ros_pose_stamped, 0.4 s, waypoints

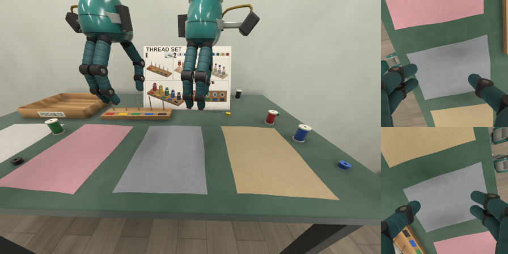R 472 -3 174, 0 0 -100, -97 25 0, 72, tips 0 -44 146, 12 45 147, -12 45 147. L 469 160 182, 0 -1 -100, 97 -25 0, 72, tips 0 43 146, 12 -46 147, -12 -46 147. Base. Head 3 32. Camera 198 5 260, 85 5 -53, 5 -100 0
right_pose: {position: {x: 0.4720, y: -0.0033, z: 0.1739}, orientation: {x: -0.612, y: 0.791, z: 0.001, w: 0.001}}
right_gripper: {position: 0.0718}
right_thumb: {thumb_x: 0.0000, thumb_y: -0.0438, thumb_z: 0.1461}
right_index: {index_x: 0.0115, index_y: 0.0451, index_z: 0.1467}
right_middle: {middle_x: -0.0115, middle_y: 0.0451, middle_z: 0.1467}
left_pose: {position: {x: 0.4690, y: 0.1597, z: 0.1819}, orientation: {x: 0.791, y: 0.612, z: -0.003, w: 0.002}}
left_gripper: {position: 0.0723}
left_thumb: {thumb_x: 0.0000, thumb_y: 0.0432, thumb_z: 0.1456}
left_index: {index_x: 0.0115, index_y: -0.0462, index_z: 0.1465}
left_middle: {middle_x: -0.0115, middle_y: -0.0462, middle_z: 0.1465}
base: {forward: 0.0000, left: 0.0000, turn_left: 0.000}
head: {pan: 0.054, tilt: 0.560}

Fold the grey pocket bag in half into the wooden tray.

right_pose: {position: {x: 0.4819, y: 0.0207, z: 0.1262}, orientation: {x: -0.710, y: 0.705, z: 0.002, w: 0.006}}
right_gripper: {position: 0.0586}
right_thumb: {thumb_x: 0.0000, thumb_y: -0.0373, thumb_z: 0.1461}
right_index: {index_x: 0.0115, index_y: 0.0376, index_z: 0.1467}
right_middle: {middle_x: -0.0115, middle_y: 0.0376, middle_z: 0.1467}
left_pose: {position: {x: 0.4793, y: 0.1486, z: 0.1258}, orientation: {x: 0.706, y: 0.709, z: -0.002, w: 0.003}}
left_gripper: {position: 0.0574}
left_thumb: {thumb_x: 0.0000, thumb_y: 0.0368, thumb_z: 0.1456}
left_index: {index_x: 0.0115, index_y: -0.0370, index_z: 0.1465}
left_middle: {middle_x: -0.0115, middle_y: -0.0370, middle_z: 0.1465}
